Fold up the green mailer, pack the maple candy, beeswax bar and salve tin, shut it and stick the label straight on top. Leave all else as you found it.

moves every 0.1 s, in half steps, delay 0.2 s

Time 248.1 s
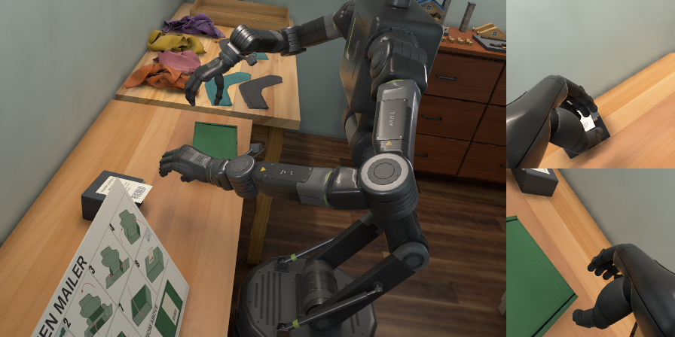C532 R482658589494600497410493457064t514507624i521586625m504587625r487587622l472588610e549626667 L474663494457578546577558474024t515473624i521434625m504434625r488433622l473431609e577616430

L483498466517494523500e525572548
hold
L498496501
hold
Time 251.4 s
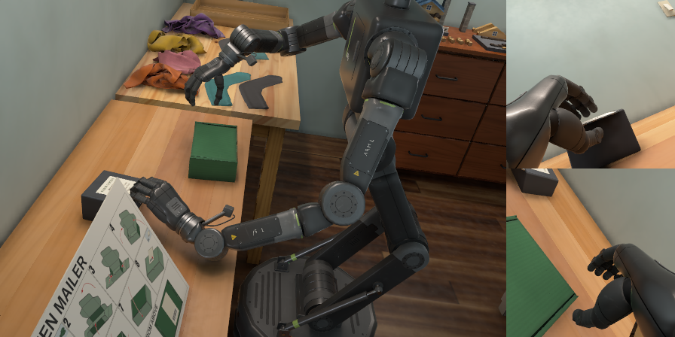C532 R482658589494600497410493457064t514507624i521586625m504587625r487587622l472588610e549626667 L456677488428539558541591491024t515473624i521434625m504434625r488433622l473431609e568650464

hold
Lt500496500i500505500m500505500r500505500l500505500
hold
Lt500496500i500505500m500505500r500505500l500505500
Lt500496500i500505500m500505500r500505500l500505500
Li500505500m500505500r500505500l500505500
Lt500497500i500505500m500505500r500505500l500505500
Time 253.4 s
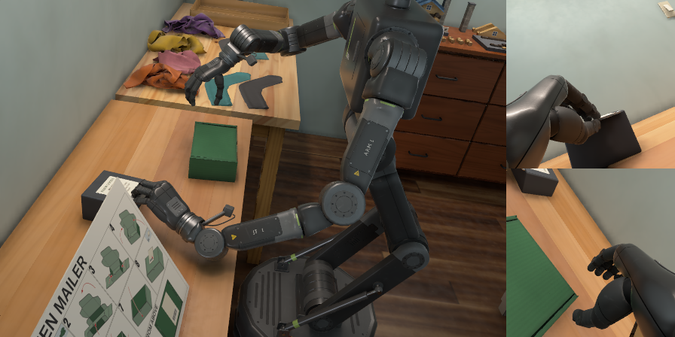C532 R482658589494600497410493457064t514507624i521586625m504587625r487587622l472588610e549626667 L456676488428538558541591491000t515460624i521448626m504444626r487442622l472449609e568650464

Lr501503499
L500496500
L501486502
L498476501500500500500
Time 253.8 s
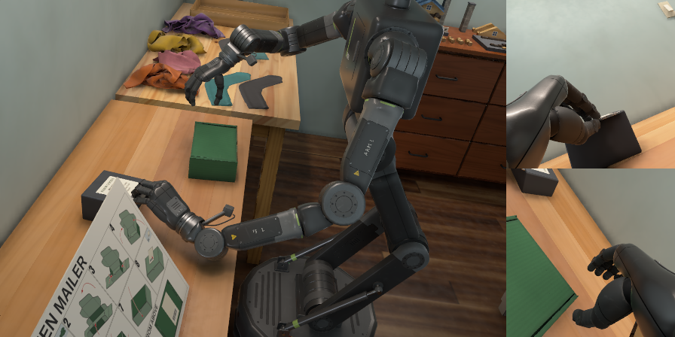C532 R482658589494600497410493457064t514507624i521586625m504587625r487587622l472588610e549626667 L456676488428538558541591491000t515459624i520448626m504444625r488443621l472450609e568650464

L496468501501500502500t501491497i500508497r499500500l501501500
L496458501t501493497m500501499
L498452501501500502500t501494498
L500444500501500502500i499507498
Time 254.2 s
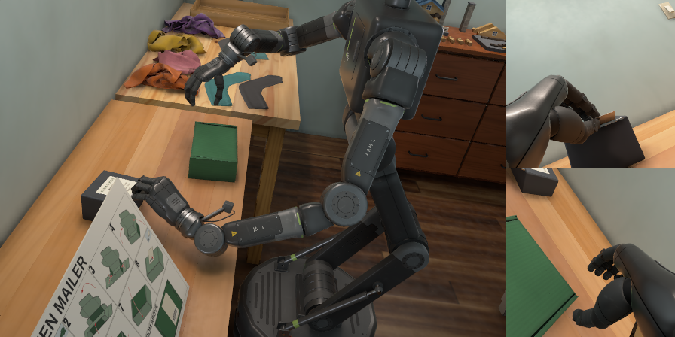C532 R482658589494600497410493457064t514507624i521586625m504587625r487587622l472588610e549626667 L455673488428538558541591491000t515458624i521448626m504446625r488445621l472450609e569650463

L504440500501500502500
L509432501
L515428499
L515440499
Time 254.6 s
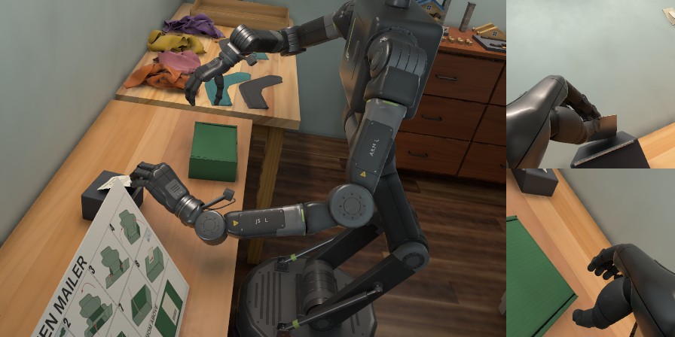C532 R482658589494600497410493457064t514507624i521586625m504587625r487587622l472588610e549626667 L455662488428537558540591492000t515459624i521449626m504445625r487444621l473451609e572648459

L508466499
hold
hold
hold
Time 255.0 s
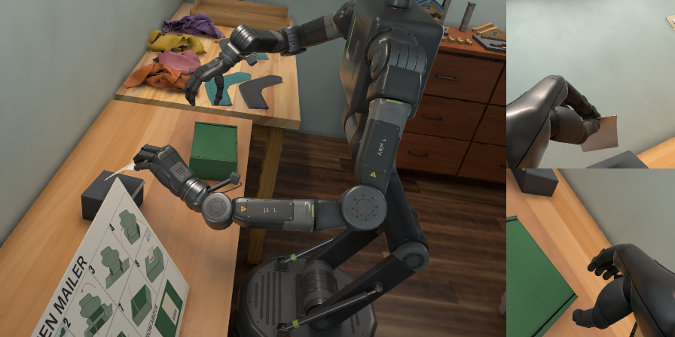C532 R482658589494600497410493457064t514507624i521586625m504587625r487587622l472588610e549626667 L457652487428537558540591492000t515459624i520449626m504445625r487444621l473451609e576645453

L525486527
L548474555499498498500
L565468570
L565466570499496498500
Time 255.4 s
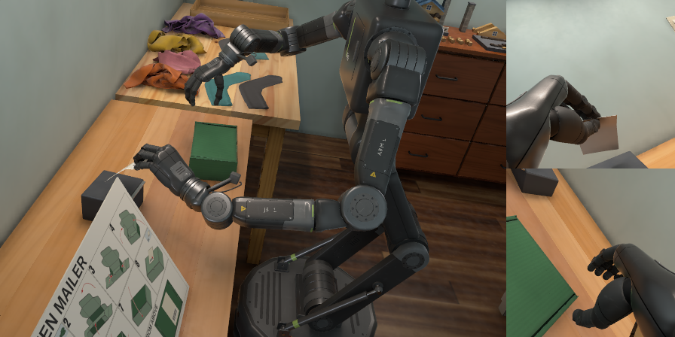C532 R482658589494600497410493457064t514507624i521586625m504587625r487587622l472588610e549626667 L458651489427537558540591492000t515459624i520449626m504445625r487444621l473451609e577645453

L565468570499496498500
L562468569
L562468569501498497500t502491497i500507497m500502499r501501500
L560468569501498497500
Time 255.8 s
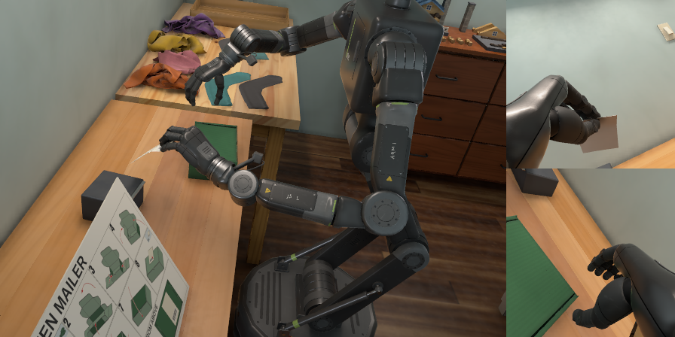C532 R482658589494600497410493457064t514507624i521586625m504587625r487587622l472588610e549626667 L471645503427539556542591492000t515459624i520449626m504445625r487444621l473451609e590647454

L563468571500498496500t501493497i500506497
L563468571499498496500
L562468569499498498500t501492497i499507497
L560468569499498498500t501493498i499506498
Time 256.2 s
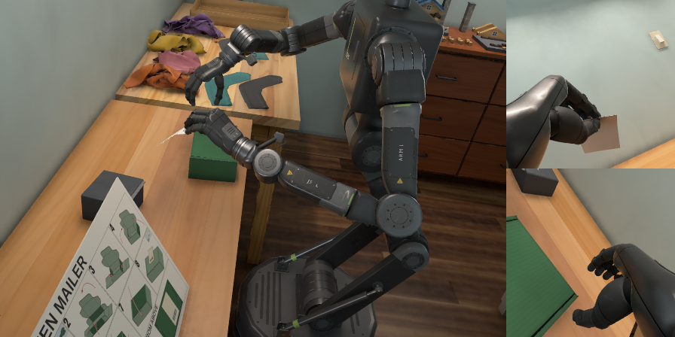C532 R482658589494600497410493457064t514507624i521586625m504587625r487587622l472588610e549626667 L483639516426540555544590493000t515459624i521449626m504445625r488445621l473451609e599649457

L559468568499498498500
L558470564499498498500
L536482540
L514492516
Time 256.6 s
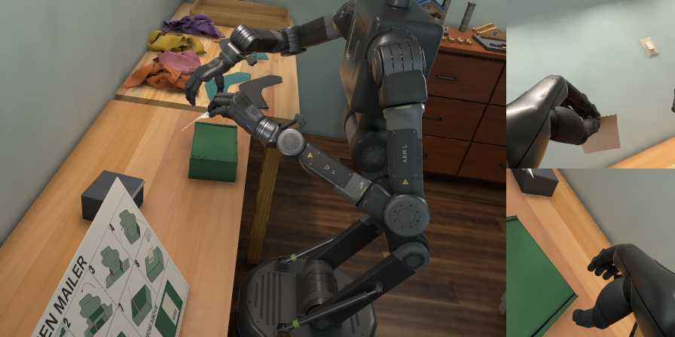C532 R482658589494600497410493457064t514507624i521586625m504587625r487587622l472588610e549626667 L494633528426542553545589493000t515459623i521449626m504445624r488445621l473451609e606651463

hold
hold
hold
hold
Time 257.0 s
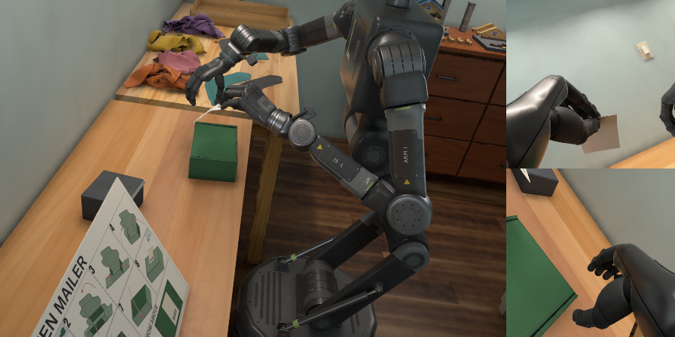C532 R482658590494600497410493457064t514507624i521586625m504587625r487587622l472588610e549626667 L500630535426542552546589494000t515459624i521449626m504445624r488445621l473451609e609652466

hold
L498500501
hold
L498500501
hold
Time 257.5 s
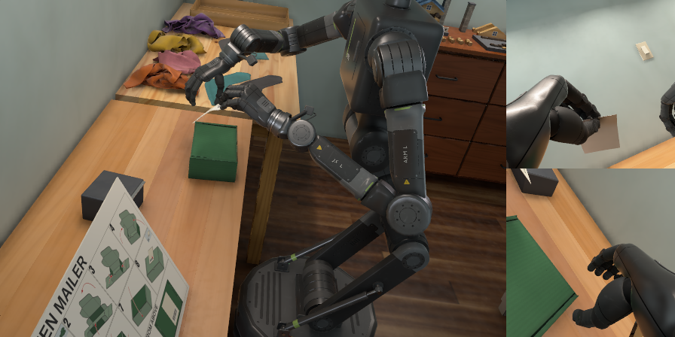C532 R482658590494600497410493457064t514507624i521586625m504587625r487587622l472588610e549626667 L500630535426542552546589494000t515459624i521449626m504445624r488445621l473451609e608652466

hold
B500499504
B499496515
B498491531
B497487546
B497483559
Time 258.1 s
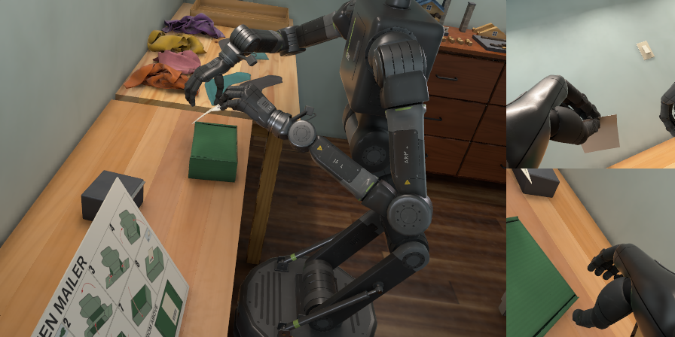C532 R481658588494600497410493456064t514507624i521586625m504587625r487587622l472588610e547626667 L500630534425542551546589494000t515459624i521449626m504445624r488445621l473451609e610652467

B497481568
B497480574
B497480573
B497480570
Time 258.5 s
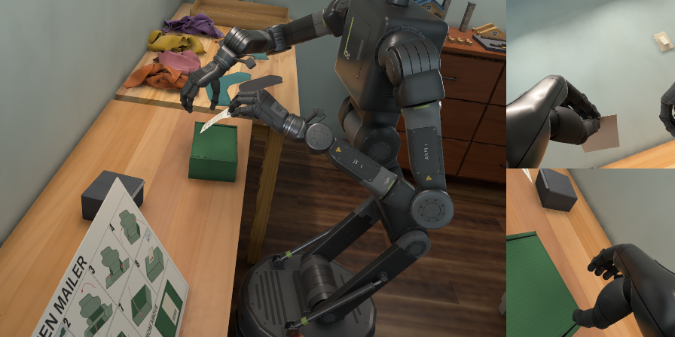C532 R480658576494600496419493442064t514507624i521586625m504587625r487587622l472588610e532626664 L507630526418542539546589502000t515459624i521449626m504445624r488445621l473451609e626652476

B497483561
B497486550
B498490536
B499495519
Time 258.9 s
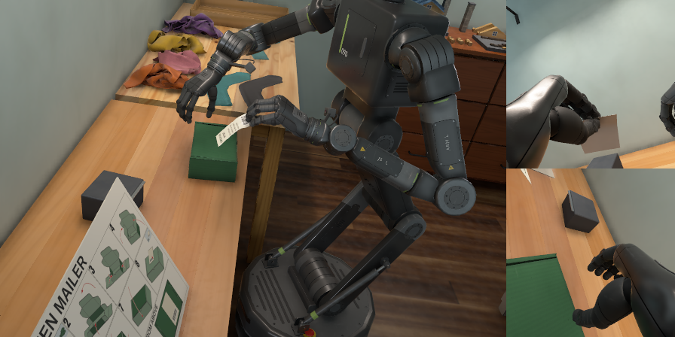C532 R480658561495600495432493427064t514507624i521586625m504587625r487587622l472588610e514626657 L517630518412542522545589511000t515459624i521449626m504445624r488445621l473451609e643652492

hold
hold
Lt501494498i499507497
hold
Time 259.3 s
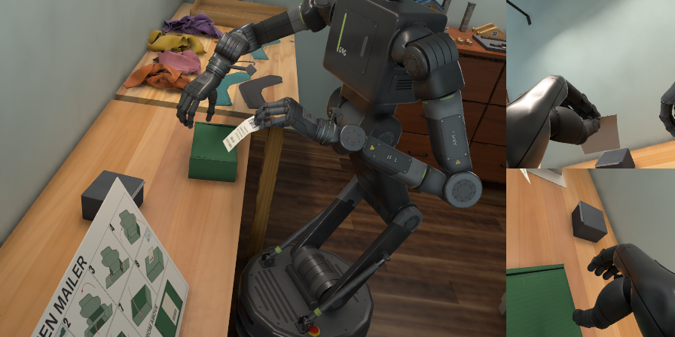C532 R481658556496600495437493423064t514507624i521586625m504587625r487587622l472588610e508626654 L520630515411542515544589514000t515459624i521449626m504445624r488445621l473451609e648652498

hold
hold
Le501504508
Le500506517
